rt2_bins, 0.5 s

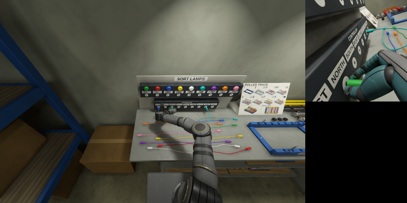R 677 -19 87, 90 -11 -43, -13 -99 -1, 5, tips 12 27 104, 13 51 107, 6 38 53. Base. Head 0 42. Camera 23 159 742, 75 0 -66, 0 -100 0

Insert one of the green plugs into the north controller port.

0 113 128 127 128 146 142 207 129 123 128 127 134 127 128 127 134 128 128 128 128 128
